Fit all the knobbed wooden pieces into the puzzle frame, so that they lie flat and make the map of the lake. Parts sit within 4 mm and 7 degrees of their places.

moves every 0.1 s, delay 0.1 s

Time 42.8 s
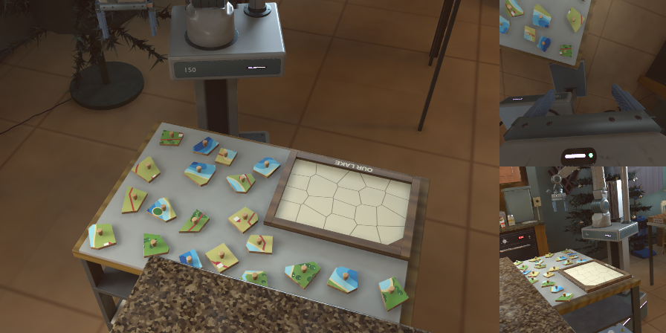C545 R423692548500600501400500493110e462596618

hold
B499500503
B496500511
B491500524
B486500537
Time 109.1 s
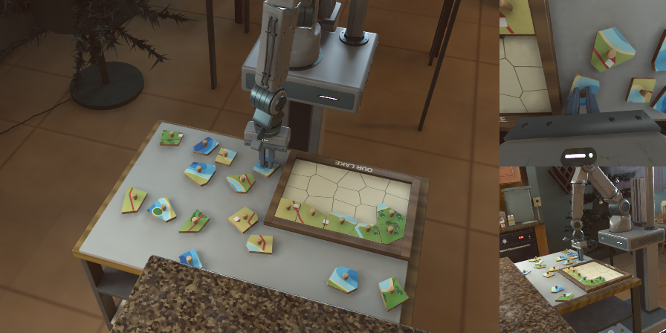C545 R511763503500600501403500523011e522619524

R504479497500499500500
R510475493500497500500
R523477484500494500500
R536483475500491500500
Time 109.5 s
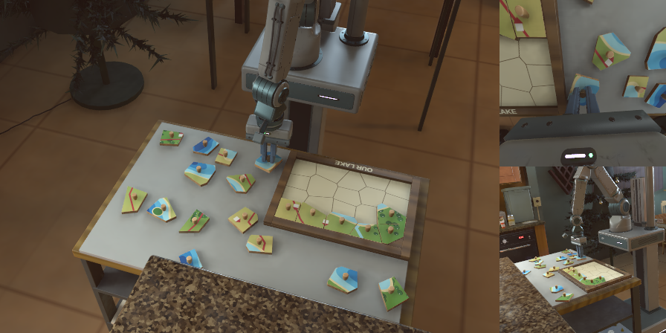C545 R514754501500600500402500520011e530613531

R546491468500489500500
R550497466500487500500e536508493
R552500465500487500500
R552500464500487500500
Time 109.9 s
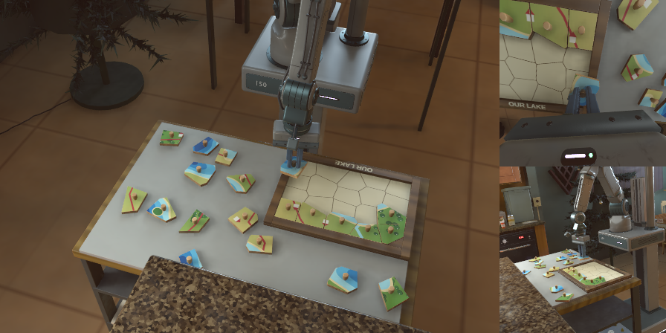C545 R536751486500600501400500501011e545616529

R551500464499487500500
R551500464499487499500
R551502464499487499500
R549505465500487500500
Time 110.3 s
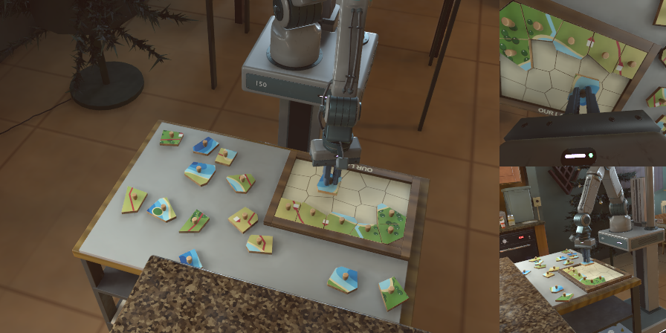C545 R558751472500600500402500482011e556622525

R542510471500489500500
R532514479499492500500
R517513488
R507509495
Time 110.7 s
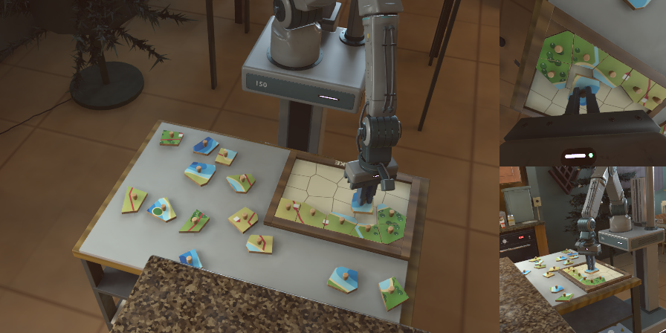C545 R572756463499600500405500470011e563631519

R502504498500499499500
R500502500
R499501500500500500500
hold
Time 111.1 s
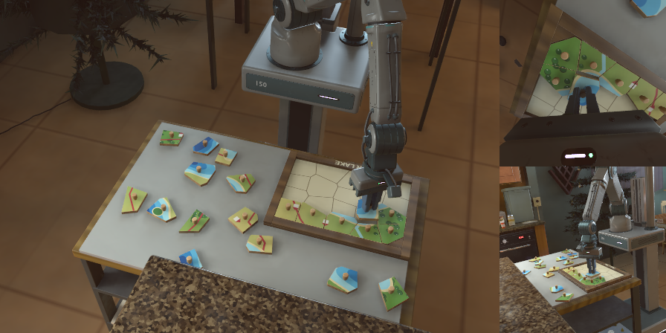C545 R573758462500600500405500469011e563632518

hold
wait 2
R500501501
R499502501
R499503500
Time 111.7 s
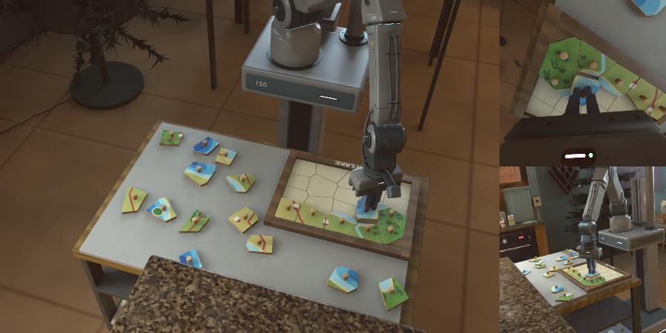C545 R573758462500600500405500470011e563632518

R500504500
R500506500
R500506499
R500505498
